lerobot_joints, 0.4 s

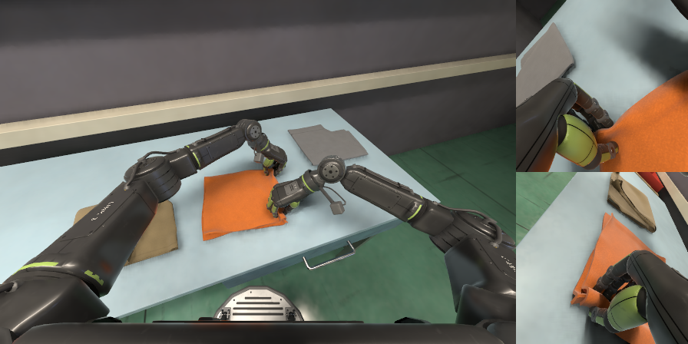R joints 50 44 -63 109 93 -64 -48, 374 -73 858, 0 11 -99, -15 98 11, 14, tips 14 30 125, 21 60 127, 4 58 126, -12 53 122, -28 59 109. L joints 72 6 -77 56 89 -61 -39, 553 -65 856, -1 5 -100, -15 99 5, 18, tips 15 -19 124, 21 -51 125, 4 -54 125, -13 -50 122, -28 -54 109. Torso joints 411. Base. Head 0 49. Camera 100 0 1377, 66 0 -75, 0 -100 0
{"right_j1.pos": 50.2, "right_j2.pos": 44.4, "right_j3.pos": -63.3, "right_j4.pos": 109.1, "right_j5.pos": 93.1, "right_j6.pos": -63.8, "right_j7.pos": -47.9, "right_grip.pos": 15, "right_thumb_x.pos": 14.2, "right_thumb_y.pos": 29.6, "right_thumb_z.pos": 125.0, "right_index_x.pos": 21.2, "right_index_y.pos": 59.9, "right_index_z.pos": 126.6, "right_middle_x.pos": 3.5, "right_middle_y.pos": 58.2, "right_middle_z.pos": 126.1, "right_ring_x.pos": -12.4, "right_ring_y.pos": 53.5, "right_ring_z.pos": 121.7, "right_little_x.pos": -27.6, "right_little_y.pos": 58.7, "right_little_z.pos": 109.5, "left_j1.pos": 71.5, "left_j2.pos": 6.3, "left_j3.pos": -76.9, "left_j4.pos": 56.0, "left_j5.pos": 89.4, "left_j6.pos": -60.9, "left_j7.pos": -39.0, "left_grip.pos": 19, "left_thumb_x.pos": 14.9, "left_thumb_y.pos": -19.0, "left_thumb_z.pos": 124.1, "left_index_x.pos": 21.1, "left_index_y.pos": -50.8, "left_index_z.pos": 125.4, "left_middle_x.pos": 4.0, "left_middle_y.pos": -53.7, "left_middle_z.pos": 125.4, "left_ring_x.pos": -12.9, "left_ring_y.pos": -50.3, "left_ring_z.pos": 121.9, "left_little_x.pos": -27.5, "left_little_y.pos": -54.4, "left_little_z.pos": 109.2, "t1.pos": 410.6, "forward.pos": 0.0, "left.pos": 0.0, "turn_left.pos": 0.0, "pan.pos": 0.1, "tilt.pos": 48.7}

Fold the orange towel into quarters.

{"right_j1.pos": 50.0, "right_j2.pos": 44.4, "right_j3.pos": -63.7, "right_j4.pos": 108.6, "right_j5.pos": 92.7, "right_j6.pos": -64.0, "right_j7.pos": -48.1, "right_grip.pos": 0, "right_thumb_x.pos": 16.1, "right_thumb_y.pos": 42.9, "right_thumb_z.pos": 121.6, "right_index_x.pos": 20.3, "right_index_y.pos": 49.8, "right_index_z.pos": 123.2, "right_middle_x.pos": 4.5, "right_middle_y.pos": 52.8, "right_middle_z.pos": 124.2, "right_ring_x.pos": -12.5, "right_ring_y.pos": 49.4, "right_ring_z.pos": 121.9, "right_little_x.pos": -27.7, "right_little_y.pos": 51.7, "right_little_z.pos": 108.9, "left_j1.pos": 71.1, "left_j2.pos": 6.2, "left_j3.pos": -76.8, "left_j4.pos": 55.6, "left_j5.pos": 89.5, "left_j6.pos": -60.5, "left_j7.pos": -39.6, "left_grip.pos": 9, "left_thumb_x.pos": 14.8, "left_thumb_y.pos": -26.8, "left_thumb_z.pos": 124.1, "left_index_x.pos": 21.1, "left_index_y.pos": -46.8, "left_index_z.pos": 124.4, "left_middle_x.pos": 3.9, "left_middle_y.pos": -50.6, "left_middle_z.pos": 124.5, "left_ring_x.pos": -12.9, "left_ring_y.pos": -46.9, "left_ring_z.pos": 121.6, "left_little_x.pos": -27.5, "left_little_y.pos": -49.4, "left_little_z.pos": 109.2, "t1.pos": 410.3, "forward.pos": 0.0, "left.pos": 0.0, "turn_left.pos": 0.0, "pan.pos": 0.2, "tilt.pos": 48.7}
